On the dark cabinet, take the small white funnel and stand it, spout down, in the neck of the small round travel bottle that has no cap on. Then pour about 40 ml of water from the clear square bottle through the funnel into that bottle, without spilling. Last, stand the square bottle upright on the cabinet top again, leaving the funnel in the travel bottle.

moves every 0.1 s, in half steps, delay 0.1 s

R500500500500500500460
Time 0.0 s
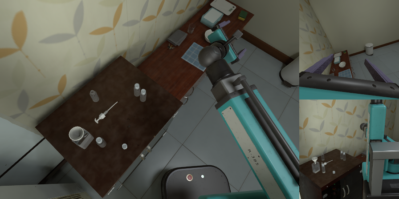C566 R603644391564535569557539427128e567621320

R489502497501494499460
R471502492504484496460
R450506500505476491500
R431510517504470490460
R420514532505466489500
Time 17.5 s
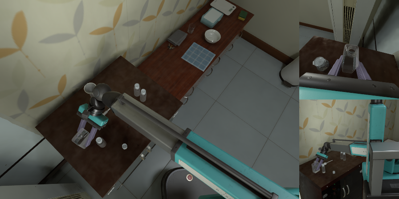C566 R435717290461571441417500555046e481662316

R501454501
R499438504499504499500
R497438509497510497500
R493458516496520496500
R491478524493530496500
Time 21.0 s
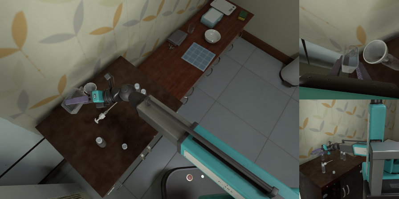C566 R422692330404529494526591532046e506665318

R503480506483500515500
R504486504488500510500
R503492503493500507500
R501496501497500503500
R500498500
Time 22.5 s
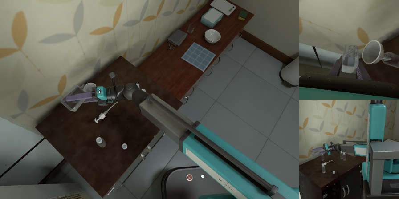C566 R423689331402519491517596521046e508668320

R503492503493500507500
R501492501493500507500
R500492500492500506500
R500492500492500506500
R500492500493500507500
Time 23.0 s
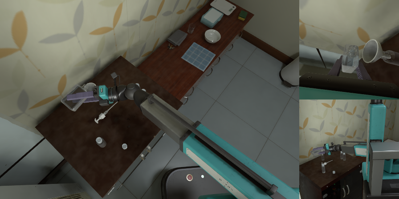C566 R423687331401513490512598514046e509670321

R500494500493500507500
R499496499493500504500
R500498500494500503500
R501496499496500504500
hold
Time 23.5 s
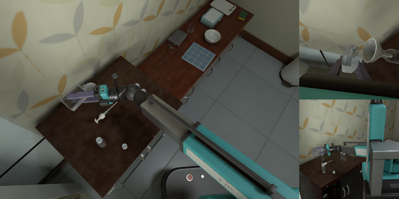C566 R423686331401508490507599509046e509673321

R500498500
hold
hold
hold
R500498500499500501500
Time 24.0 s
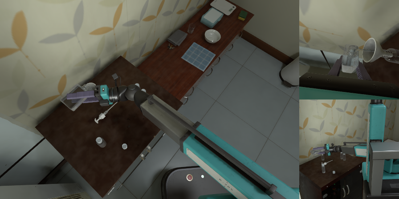C566 R423686331401507490507599509046e509673321

hold
hold
hold
hold
R500498500499500501500
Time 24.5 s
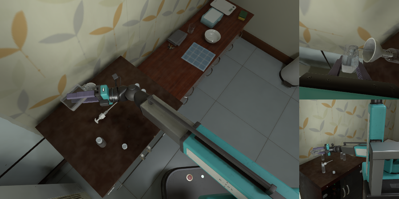C566 R423686331401507490506600508046e509673321

hold
hold
hold
hold
hold
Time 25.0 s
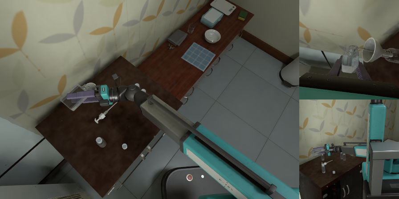C566 R423686331401506490505600507046e509674321

R500498500499500501500
hold
hold
hold
hold
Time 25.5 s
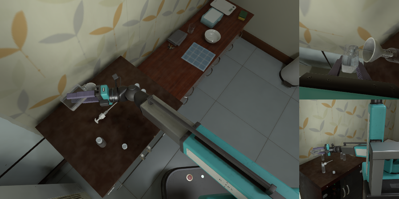C566 R423686331401506490505600507046e509674321

hold
R500498500499500501500
hold
hold
hold
